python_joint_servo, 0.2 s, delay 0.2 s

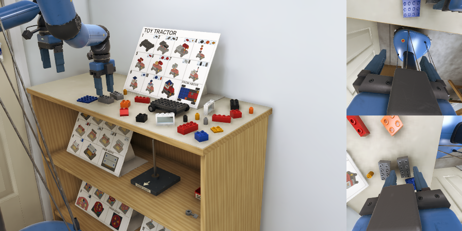R joints -43 20 62 0 -82 121, 424 104 48, 0 0 -100, -98 -21 0, 47. L joints -15 -28 133 0 -105 20, 254 170 166, 0 0 -100, 9 -100 0, 94. Torso joints 815. Base. Camera -235 -1111 458, 60 71 -36, 76 -65 -3
right.servo_j([-0.748, 0.350, 1.086, 0.002, -1.431, 2.110])
right.gripper.move(0.047)
left.servo_j([-0.260, -0.486, 2.324, 0.000, -1.838, 0.349])
left.gripper.move(0.094)
torso.move(0.815)
base.move(0.000, 0.000, 0.000)

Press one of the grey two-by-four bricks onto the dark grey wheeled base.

right.servo_j([-0.752, 0.361, 1.045, -0.006, -1.407, 2.115])
left.servo_j([-0.258, -0.485, 2.324, 0.001, -1.838, 0.347])
